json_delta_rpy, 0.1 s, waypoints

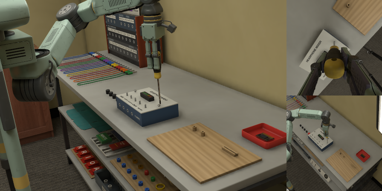R 652 -72 230, 0 0 -100, -84 -55 0, 30. Base. Camera -8 -1182 576, 44 83 -34, 86 -50 -8

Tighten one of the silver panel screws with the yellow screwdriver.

{"arm": {"position": {"x": -0.1, "y": -0.1, "z": 0.6}, "rotation": {"roll": 0.0, "pitch": 0.0, "yaw": 16.3}, "grip": 0.16}, "base": {"forward": -0.3, "left": 0.2, "turn_left": 0.0}}
